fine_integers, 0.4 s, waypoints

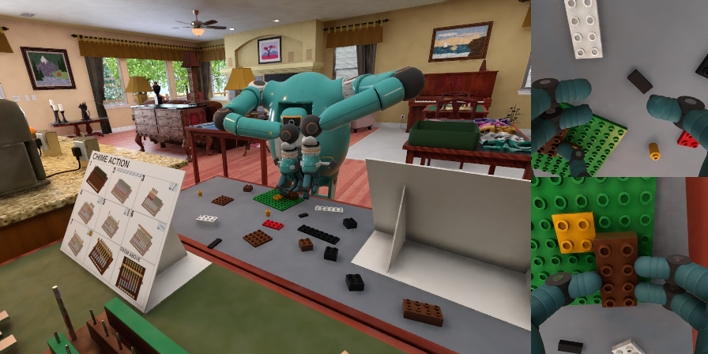R 341 84 26, 0 1 -100, -97 26 0, 25, tips 0 -23 130, 12 19 131, -12 19 131. L 416 195 70, -1 -1 -100, 99 16 -2, 42, tips 0 30 129, 12 -29 131, -12 -29 131. Base. Camera 1206 507 436, -80 -49 -33, -51 86 -4
34067,8374,2615,-19063,24921,86,2484,0,-2269,13008,1151,1927,13101,-1152,1924,13105,41598,19500,6995,-20340,-23883,278,4183,0,2985,12948,1151,-2907,13110,-1152,-2909,13070,0,0,0

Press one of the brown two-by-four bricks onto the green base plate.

34069,8399,1215,-19157,25053,480,1024,0,-420,11898,1152,426,12301,-1151,423,12305,41635,19521,7002,-20339,-23882,282,4187,0,2991,12950,1152,-2918,13101,-1152,-2920,13061,0,1,0
